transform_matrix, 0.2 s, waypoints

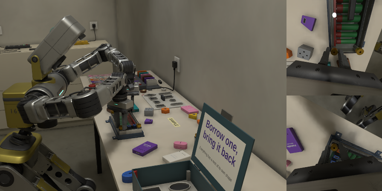R 385 -99 856, 0 0 -100, -79 61 0, 28. L 406 122 856, 0 0 -100, -100 -3 0, 28. Base. Camera 501 -1475 1430, -1 95 -30, 100 0 -3
right matrix: -0.611 -0.791 0.004 0.385 -0.791 0.611 0.001 -0.099 -0.003 -0.002 -1.000 0.856; gripper: 0.028
left matrix: 0.027 -1.000 0.001 0.406 -1.000 -0.027 -0.001 0.122 0.001 -0.001 -1.000 0.856; gripper: 0.028
base: 0.000 0.000 0.000

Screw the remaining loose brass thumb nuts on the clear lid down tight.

right matrix: -0.715 -0.699 0.004 0.384 -0.699 0.715 0.000 -0.099 -0.003 -0.002 -1.000 0.855; gripper: 0.000
left matrix: -0.112 -0.994 0.001 0.406 -0.994 0.112 -0.001 0.122 0.001 -0.001 -1.000 0.856; gripper: 0.000
